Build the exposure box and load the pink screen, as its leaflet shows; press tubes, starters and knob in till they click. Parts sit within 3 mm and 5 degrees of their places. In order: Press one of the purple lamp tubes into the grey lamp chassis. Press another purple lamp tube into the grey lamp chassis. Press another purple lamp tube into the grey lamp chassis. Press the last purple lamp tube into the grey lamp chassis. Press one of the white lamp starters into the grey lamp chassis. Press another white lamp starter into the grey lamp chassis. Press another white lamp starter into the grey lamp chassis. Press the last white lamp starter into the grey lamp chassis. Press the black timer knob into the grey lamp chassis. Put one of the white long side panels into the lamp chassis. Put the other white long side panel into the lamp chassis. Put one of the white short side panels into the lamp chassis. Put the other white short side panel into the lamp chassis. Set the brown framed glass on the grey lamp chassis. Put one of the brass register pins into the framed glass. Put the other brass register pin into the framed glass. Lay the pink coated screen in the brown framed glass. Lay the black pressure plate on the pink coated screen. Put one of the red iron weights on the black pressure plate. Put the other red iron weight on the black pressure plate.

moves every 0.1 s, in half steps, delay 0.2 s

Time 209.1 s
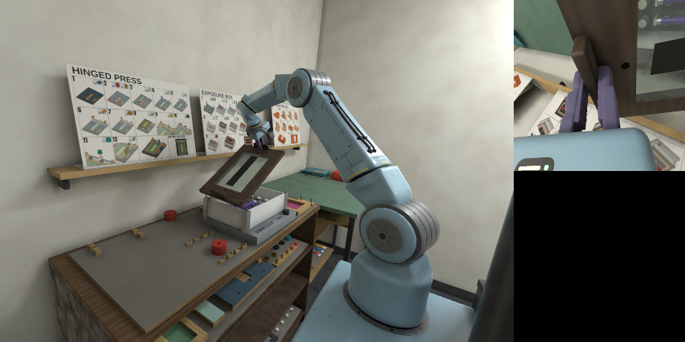C513 R509531510529584545448554433011e535479418

R503496504495498504500
R499496497494500503500
R500496496494500503500
R499496497494500503500
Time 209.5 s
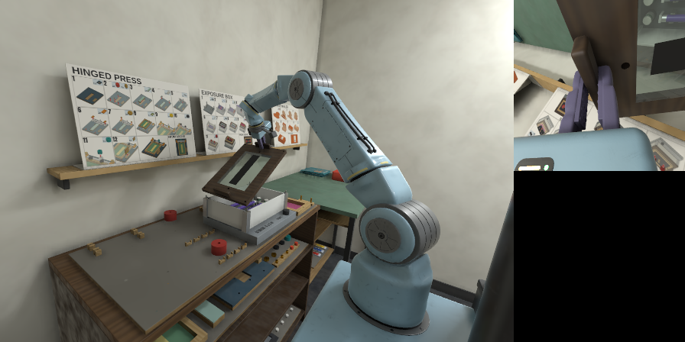C513 R509531512528585545450553432011e536480419

hold
R499498497
hold
hold
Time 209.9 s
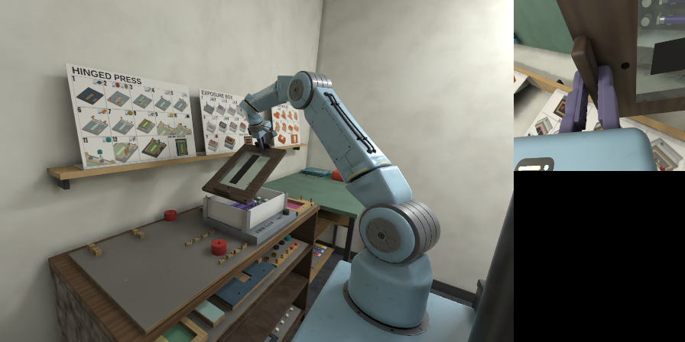C513 R509531512528585544450552431011e536480419

R500496496
R499496493
R498496495494500503500
hold
hold
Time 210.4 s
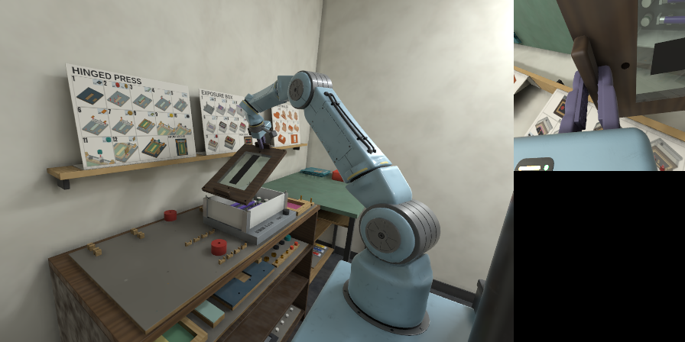C513 R509531511528585544450552431011e536480419

hold
R499502497496500503500
R499508497
R499514497495500502500
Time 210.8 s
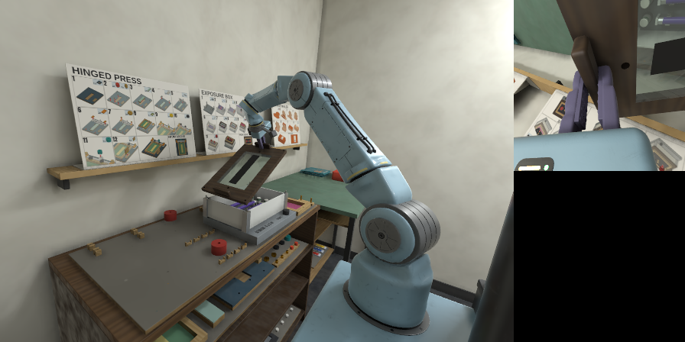C513 R509531511528586544450552431011e536480420

R499518497
R500518500
R500514500
R503510499
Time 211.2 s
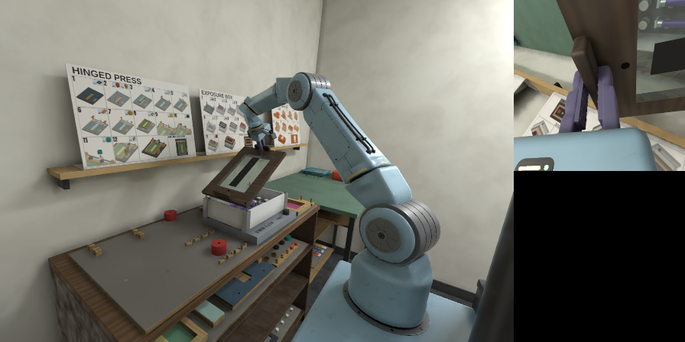C513 R509535512528586543450552430011e535481420

R503510502494500503500
R507514508492500507500
R511522513489500508500
R515534518484500512500
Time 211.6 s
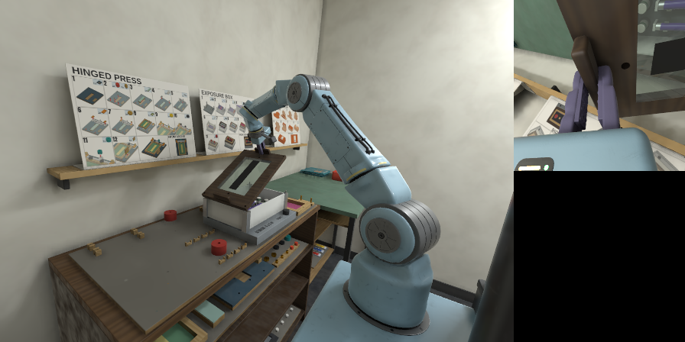C513 R510538512527587542450550429011e536483422

R516548520481500514500
R518552521478500515500
R516552520478500515500
R515554518480500516500e526542544
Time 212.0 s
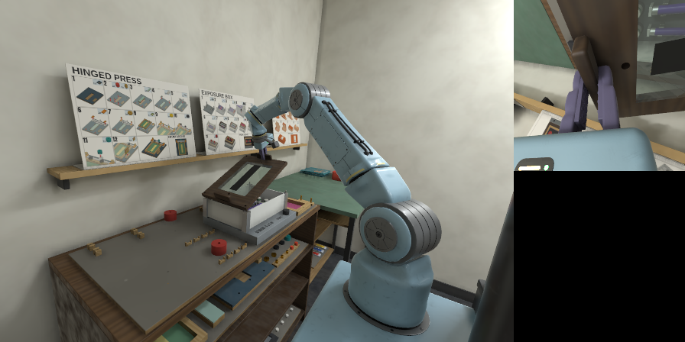C513 R513548517520593531446537424011e540489431

R513556514480500516500e525542541
R512554511478502515500e523548540
R508550511478500515500e521552537
R507544508481500514500e519548531
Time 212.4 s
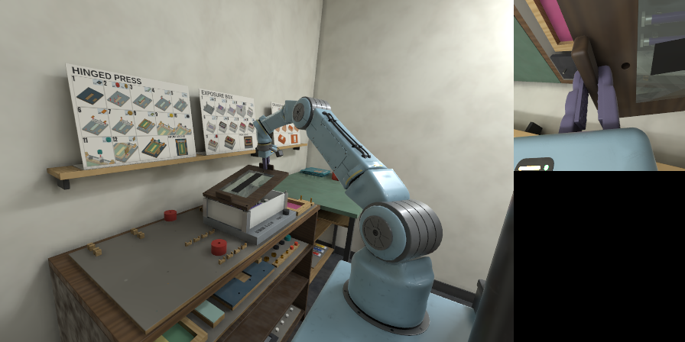C513 R516560521511598518444521420011e544499440

R506538506483500514500e518542526
R503530502484500512500e516534520
R503524502488500509500e512530516
R502516501489500508500e510524510
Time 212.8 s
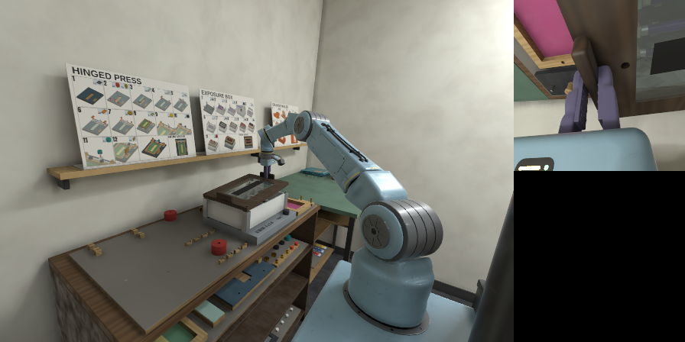C513 R517571523502600506443506418012e547508446

R502512501490500506500e510520508
R503508499492500507500e509516505
R503506499e509516505
R503504499493500505500e507514504
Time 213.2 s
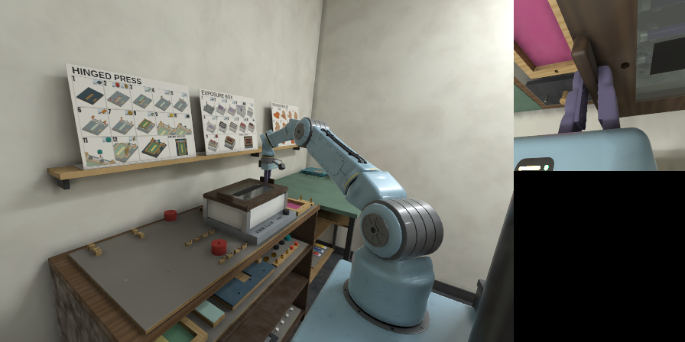C513 R517575523499600501442501418012e548512449

R501500498
hold
hold
hold
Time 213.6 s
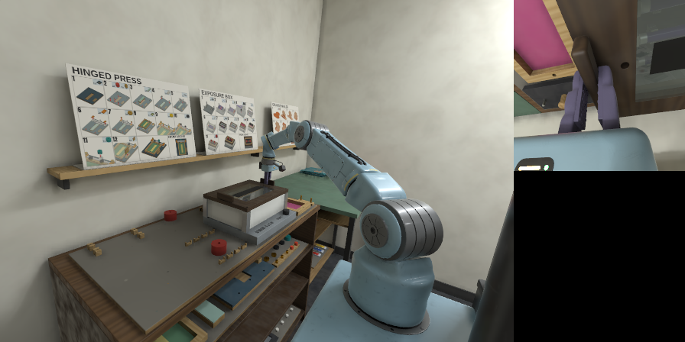C513 R517576524498600500442498418012e548513449

R501498498
R501502498
R501504498
R501502498
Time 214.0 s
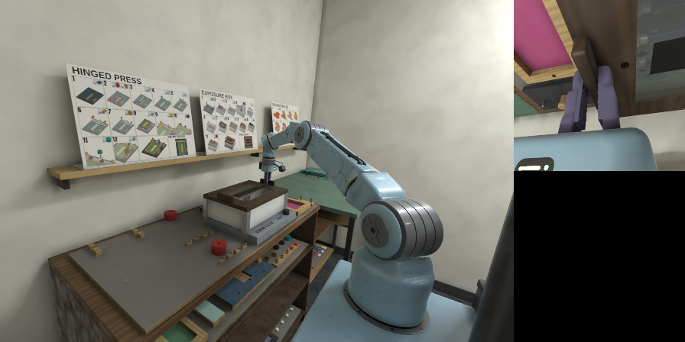C513 R517577524498600499442498418012e548514449

R501500498
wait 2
R501502498501500498510
R501502498503500499508
R500500500499500502500
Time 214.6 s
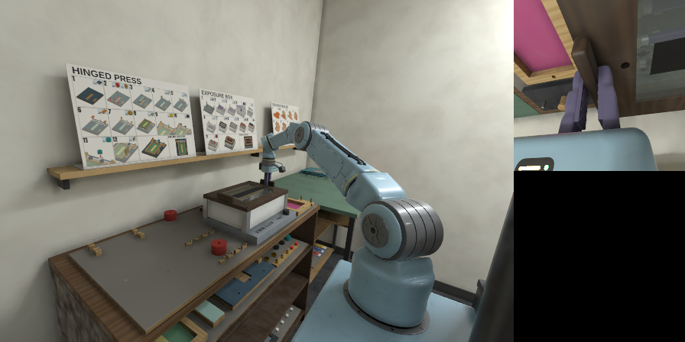C513 R517578524498600500442499418012e547513449

hold
hold
hold
hold
